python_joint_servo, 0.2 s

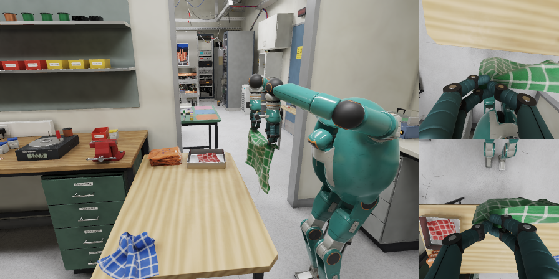R joints 109 54 -71 93 109 -99 -26, 459 -116 326, 0 0 -100, -1 100 0, 0, tips 0 -3 141, 12 9 145, -12 5 144. L joints 106 54 -68 93 -73 101 -25, 458 120 322, 0 -1 -100, 0 -100 1, 0, tips 0 5 142, 12 -7 144, -12 3 140. Torso joints 480. Base. Camera 849 1062 668, -12 -94 -32, -99 13 -2
right.servo_j([1.909, 0.944, -1.246, 1.619, 1.897, -1.727, -0.456])
right.gripper.move(0.000)
right.move_thumb(0.000, -0.003, 0.141)
right.move_index(0.012, 0.009, 0.145)
right.move_middle(-0.012, 0.005, 0.144)
left.servo_j([1.857, 0.943, -1.182, 1.628, -1.276, 1.761, -0.436])
left.gripper.move(0.000)
left.move_thumb(0.000, 0.005, 0.142)
left.move_index(0.012, -0.007, 0.144)
left.move_middle(-0.012, 0.003, 0.140)
torso.move(0.480)
base.move(0.000, 0.000, 0.000)

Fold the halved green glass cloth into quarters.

right.servo_j([1.910, 0.947, -1.245, 1.624, 1.899, -1.727, -0.453])
right.move_thumb(0.000, 0.017, 0.129)
right.move_index(0.012, -0.013, 0.134)
right.move_middle(-0.012, -0.013, 0.134)
left.servo_j([1.859, 0.945, -1.181, 1.632, -1.273, 1.761, -0.432])
left.move_thumb(0.000, -0.018, 0.127)
left.move_index(0.012, 0.014, 0.134)
left.move_middle(-0.012, 0.012, 0.135)
base.move(0.001, 0.000, 0.000)
